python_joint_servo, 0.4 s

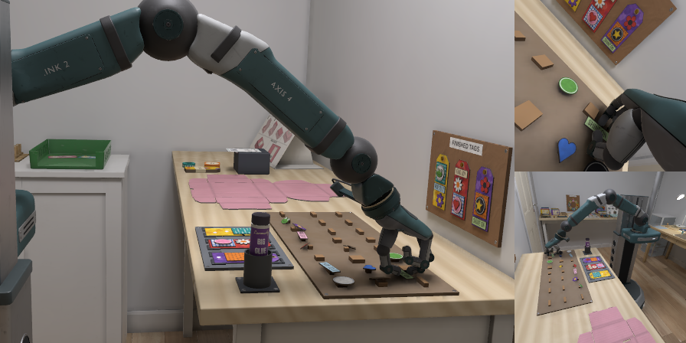R joints 89 58 71 14 -2, 89 -719 1, -2 0 -100, 5 -100 0, 4, tips 17 33 107, 18 59 108, 7 44 67. Torso joints 595. Base. Camera -810 -296 343, 97 -17 -17, -16 -99 4
arm.servo_j([1.550, 1.006, 1.242, 0.249, -0.040])
arm.gripper.move(0.004)
arm.move_thumb(0.017, 0.033, 0.107)
arm.move_index(0.018, 0.059, 0.108)
arm.move_middle(0.007, 0.044, 0.067)
torso.move(0.595)
base.move(0.000, 0.000, 0.000)

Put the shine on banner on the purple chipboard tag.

arm.servo_j([1.549, 0.957, 1.250, 0.289, -0.040])
arm.gripper.move(0.000)
arm.move_thumb(0.018, 0.034, 0.106)
arm.move_index(0.018, 0.056, 0.106)
arm.move_middle(0.007, 0.043, 0.067)
